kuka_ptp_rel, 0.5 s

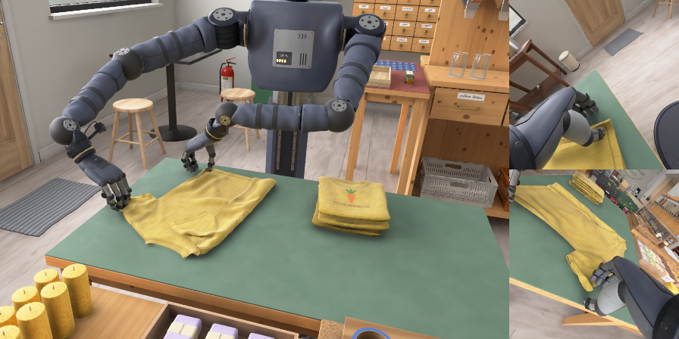R joints 60 57 -79 48 131 -71 -97, 534 -438 17, -3 7 -100, 29 96 6, 32, tips 15 23 125, 21 70 125, 4 71 125, -12 71 122, -28 73 109. L joints 54 -12 -93 80 67 -55 -12, 279 -261 17, -8 5 -100, 21 98 3, 33, tips 15 -23 125, 21 -70 126, 4 -71 125, -12 -71 121, -28 -73 109. Torso joints 697. Base. Camera 1471 15 583, -90 -8 -43, -11 99 3

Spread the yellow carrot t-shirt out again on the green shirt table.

R: PTP_REL {A1 -0.12, A2 0.00, A3 0.04, A4 0.49, A5 -0.12, A6 0.37, A7 0.32}
R: GRIP(24.2)
R: SET_thumb({thumb_x 0.2, thumb_y 6.0, thumb_z -0.5})
R: SET_index({index_x 0.0, index_y -2.9, index_z 0.0})
R: SET_middle({middle_x 0.0, middle_y -2.3, middle_z 0.1})
R: SET_ring({ring_x 0.0, ring_y -5.3, ring_z -0.1})
R: SET_little({little_x -0.1, little_y -4.3, little_z 0.0})
L: PTP_REL {A1 0.01, A2 0.48, A3 -0.01, A4 0.57, A5 -0.07, A6 -0.02, A7 0.11}
L: GRIP(23.1)
L: SET_thumb({thumb_x 0.3, thumb_y -6.8, thumb_z -1.0})
L: SET_index({index_x 0.0, index_y 4.0, index_z -0.5})
L: SET_middle({middle_x 0.0, middle_y 3.0, middle_z -0.5})
L: SET_ring({ring_x 0.1, ring_y 5.3, ring_z -0.1})
L: SET_little({little_x -0.1, little_y 4.8, little_z 0.0})
